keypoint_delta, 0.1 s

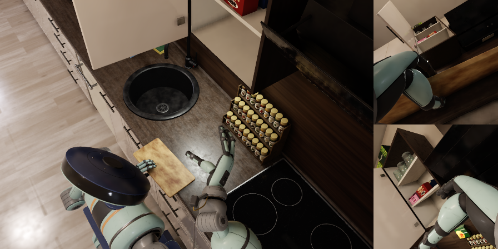R 48 846 576, -45 6 89, 80 -41 44, 96, tips 15 -12 123, 21 106 124, 4 106 125, -13 107 122. L -183 1629 948, 90 0 43, 0 100 0, 29, tips 15 -23 124, 21 -68 125, 4 -67 125, -12 -69 122. Camera 1639, -1 80 60, 100 1 0

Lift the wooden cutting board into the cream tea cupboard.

R500500500500500500500500500 L503500502500492499500507499t500496500i500504500m500505500r500505500
